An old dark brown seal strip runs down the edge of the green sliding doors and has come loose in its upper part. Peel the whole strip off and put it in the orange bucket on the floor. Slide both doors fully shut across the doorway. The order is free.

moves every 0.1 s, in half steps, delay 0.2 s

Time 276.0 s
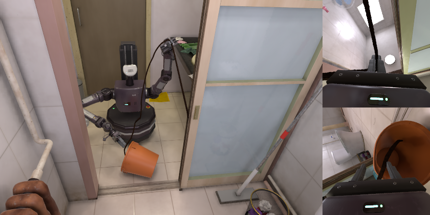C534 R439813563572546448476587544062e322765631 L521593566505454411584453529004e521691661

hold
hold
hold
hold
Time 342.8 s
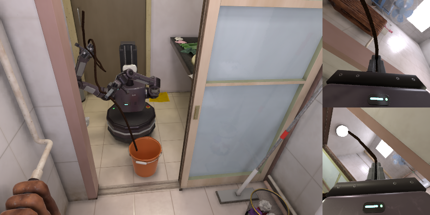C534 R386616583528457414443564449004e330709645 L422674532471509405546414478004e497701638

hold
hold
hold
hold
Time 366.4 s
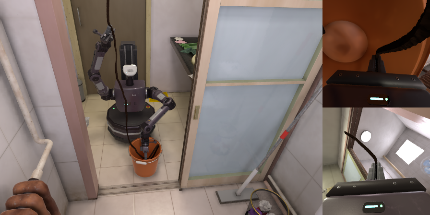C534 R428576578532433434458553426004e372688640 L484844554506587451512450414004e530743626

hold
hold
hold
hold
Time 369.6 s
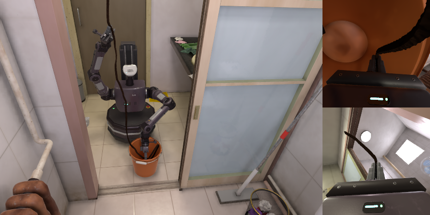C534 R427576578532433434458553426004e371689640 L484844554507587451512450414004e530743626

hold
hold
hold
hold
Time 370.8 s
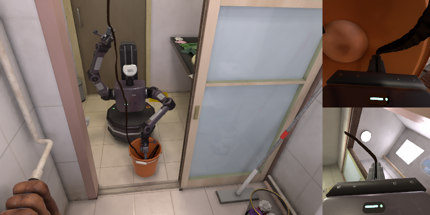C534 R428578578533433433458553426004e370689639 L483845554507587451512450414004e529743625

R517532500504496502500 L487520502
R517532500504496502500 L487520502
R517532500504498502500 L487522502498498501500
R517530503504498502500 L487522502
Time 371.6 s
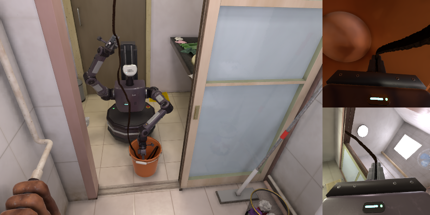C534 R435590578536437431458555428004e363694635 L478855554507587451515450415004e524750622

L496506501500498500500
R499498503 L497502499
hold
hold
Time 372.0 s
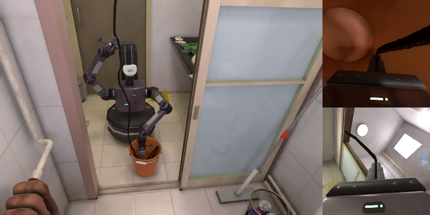C534 R435591577537438431458555428004e363694635 L477856554507587451516450415004e523751621

hold
hold
hold
hold
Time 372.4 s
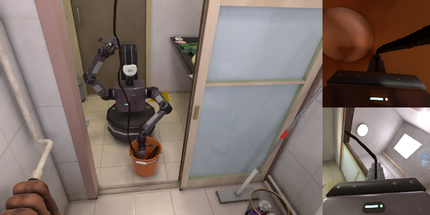C534 R435591578537438431458555428004e363694635 L477856554507587451516450415004e523751621

hold
hold
hold
hold
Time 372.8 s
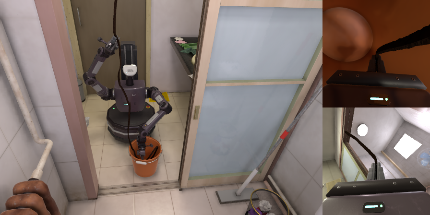C534 R435591578537438431458555428004e363694635 L477856554507587451516450415004e523751621

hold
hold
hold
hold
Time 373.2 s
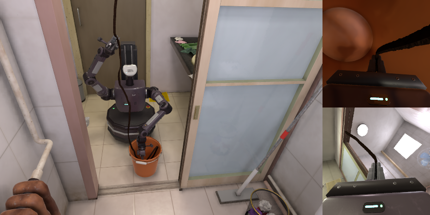C534 R435591578537438431458555428004e363694635 L477856554507587451516450415004e523751621

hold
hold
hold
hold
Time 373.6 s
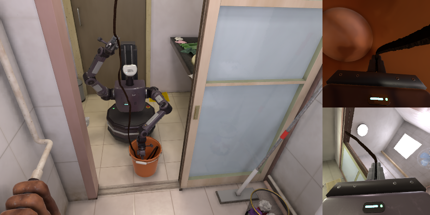C534 R435591578537438431458555428004e363694635 L477856554507587451516450415004e523751621

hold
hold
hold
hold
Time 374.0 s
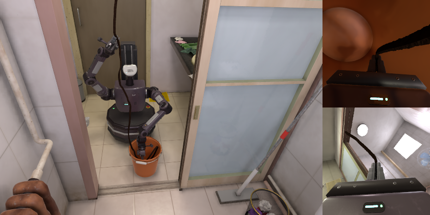C534 R435591578537438431458555428004e363694635 L477856554507587451516450415004e523751621

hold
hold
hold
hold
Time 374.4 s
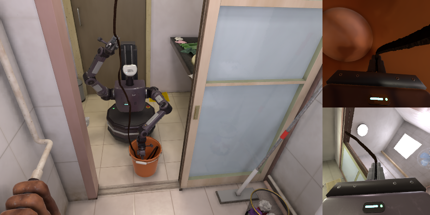C534 R435591578537438431458555428004e363694635 L477856554507587451516450415004e523751621

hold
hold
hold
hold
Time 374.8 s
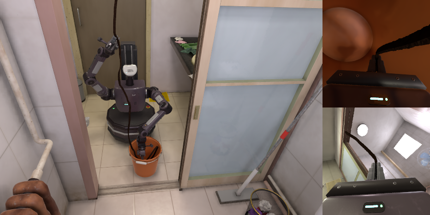C534 R435591578537438431458555428004e363694635 L477856554507587451516450415004e523751621

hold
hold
R499500503
R499502503502498499500 L501502502
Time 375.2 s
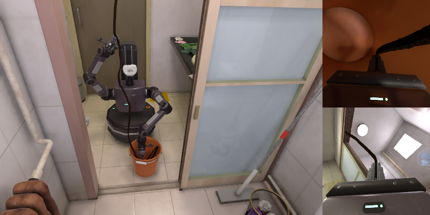C534 R435591578537438431458555428004e363694635 L477856554507587451516450415004e523751621

R501508502 L501506502500502500500
R501516502503498501500 L498512501
R501522502505498504500e486504500 L498516501500502500500e500522500
R504528502505498504500 L498520501e504528499
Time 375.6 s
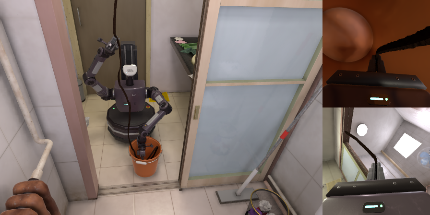C534 R435593577537439430459556428004e362695634 L477858554506587451515450415004e523752621

R505532504505498504500 L500524500500504500500e504528502
R504534499507498503500 L498526501
R504534502507498503500 L498526501
R504536502508498504500 L498526501500504500500
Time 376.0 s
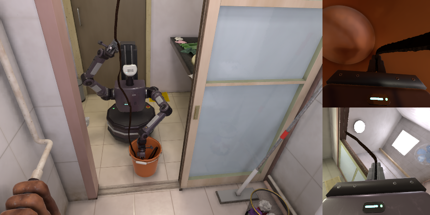C534 R436600577540443428458558430004e358696634 L476863554505587451513451414004e523757621

R504532502508498504500 L498524501
R504528502505498504500 L498522501
R503526501504498502500 L498518501499502498500
R500518500504498502500 L498512501
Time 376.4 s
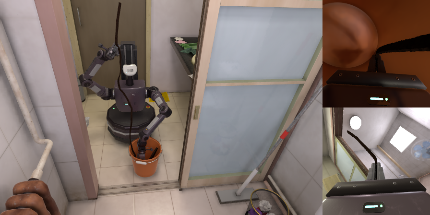C534 R437608577542447426457560433004e355698632 L476869554505587451512451414004e522761621

R501510502 L500508500500502500500
R502504503502500499500 Le504510502
R502500503502500499500 L501500502
hold
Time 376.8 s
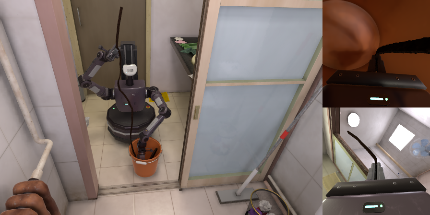C534 R437611577543449425457561434004e353700632 L476871554504587451511450414004e522763621

hold
hold
hold
hold
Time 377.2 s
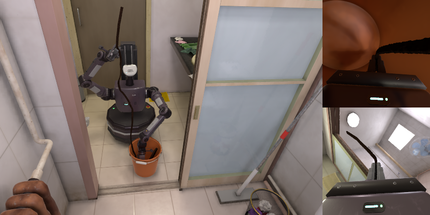C534 R437611577543449425457561434004e354699632 L476871554504587451511450414004e522763621

hold
hold
hold
hold
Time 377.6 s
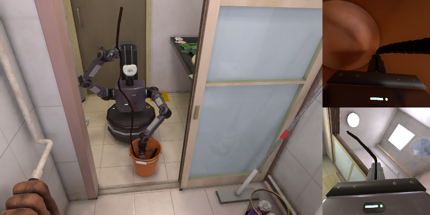C534 R437611577543449425457561434004e354699632 L476871554504587451511450414004e522763621

hold
hold
hold
hold
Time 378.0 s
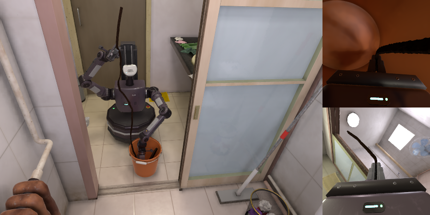C534 R437611577543449425457561434004e354699632 L476871554504587451511450414004e522763621

L500500500500500500511
hold
hold
hold
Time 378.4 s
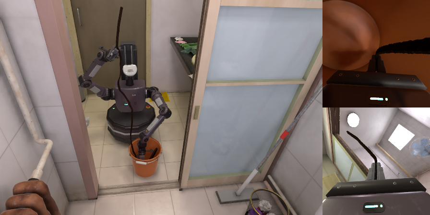C534 R437611577543449425457561434004e354699632 L476872554504587451511450414010e522763621

L500498500500500500515
hold
hold
hold
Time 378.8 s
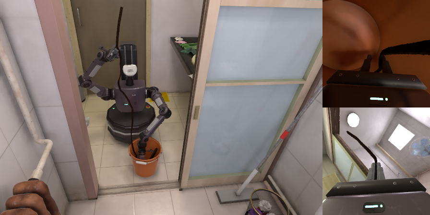C534 R437611577543449425457561434004e354699632 L476872554504587451511451414030e522763621

hold
hold
hold
hold
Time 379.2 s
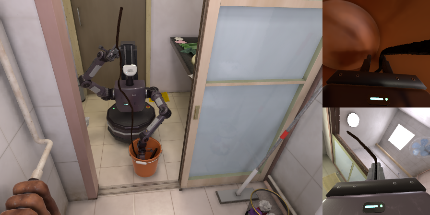C534 R437611577543449425457561434004e354699632 L476872554504587451511451414030e522763621

hold
hold
L502500499
hold
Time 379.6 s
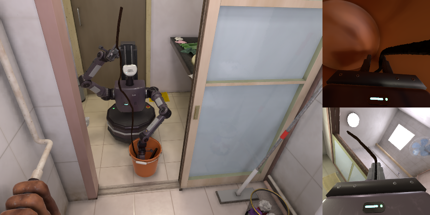C534 R437611577543449425457561434004e354699632 L476872554504587451511451414030e522763621

hold
hold
hold
L500494500
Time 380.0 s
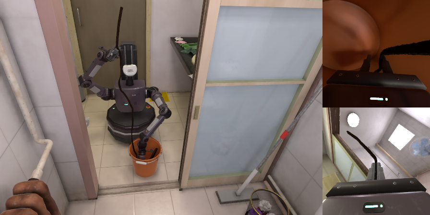C534 R437611577543449425457561434004e354699632 L476872554504587451511451414030e522763621

L500488500
L500480500
L501474502
L501472504
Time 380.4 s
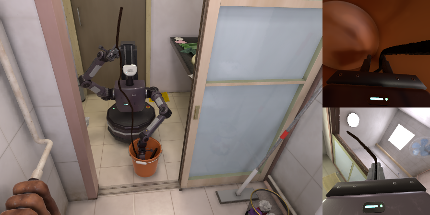C534 R437611577543449425457561434004e354699632 L476870554504587451511451414030e523762622

L500474507
L498476508
L498476511
L497476514
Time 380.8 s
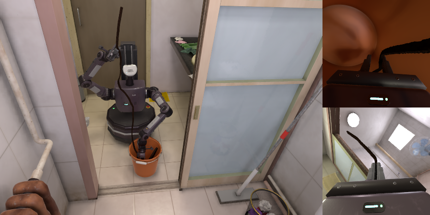C534 R437611577543449425457561434004e354699632 L476864555504587451511450414030e525759622

L499478513
L500482510
L498486508
hold
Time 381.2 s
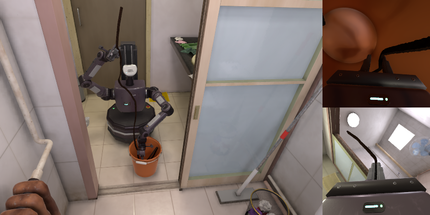C534 R437611577543449425457561434004e354699632 L476860558504587451511451414030e527756623

hold
hold
hold
hold
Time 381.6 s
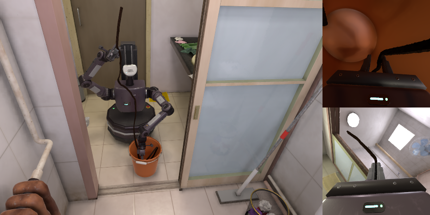C534 R437611577543449425457561434004e354699632 L476859558504587451511451414030e527756623

hold
hold
hold
hold
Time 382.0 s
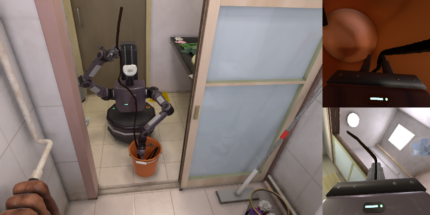C534 R437611577543449425457561434004e354699632 L476859558504587451511451414030e527756623

hold
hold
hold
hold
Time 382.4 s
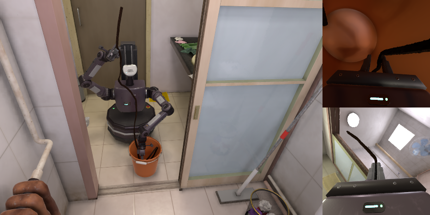C534 R437611577543449425457561434004e354699632 L476859558504587451511451414030e527756623

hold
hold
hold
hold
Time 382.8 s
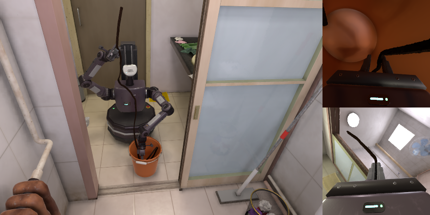C534 R437611577543449425457561434004e354699632 L476859558504587451511451414030e527756623

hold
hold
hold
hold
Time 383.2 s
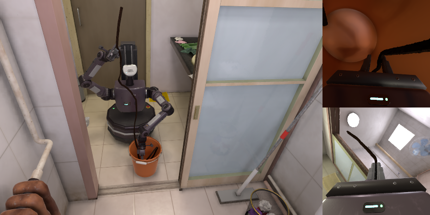C534 R437611577543449425457561434004e354699632 L476859558504587451511451414030e527756623

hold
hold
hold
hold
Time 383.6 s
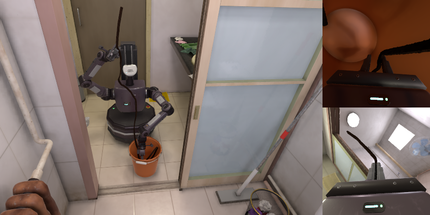C534 R437611577543449425457561434004e354699632 L476859558504587451511451414030e527756623

L502480496
L502464492e500478500
L501472494
L502490499
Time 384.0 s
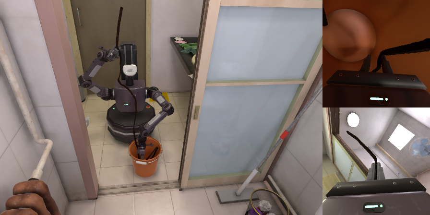C534 R437611577543449425457561434004e354699632 L476855557504587451511450414030e528753624

hold
hold
hold
hold
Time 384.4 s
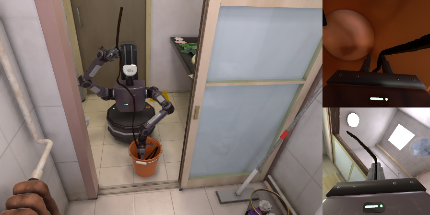C534 R437611577543449425457561434004e354699632 L476854557504587451511451414030e528752624

hold
hold
hold
hold
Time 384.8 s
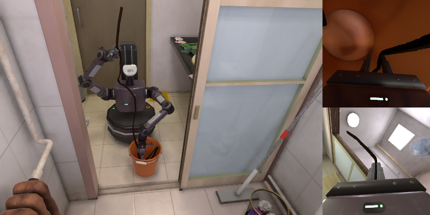C534 R437611577543449425457561434004e354699632 L476854557504587451511451414030e528752624

hold
hold
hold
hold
